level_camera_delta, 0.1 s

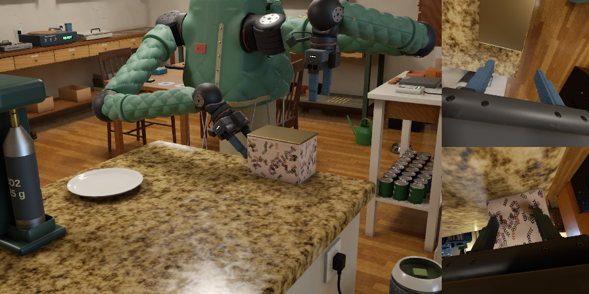R 78 479 1399, 61 67 -42, 57 0 82, 61. L 254 302 1329, -3 100 2, 57 0 82, 70. Camera 533, -1 32 95, 100 3 0

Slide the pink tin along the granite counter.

R523500486 L500500500500500500500
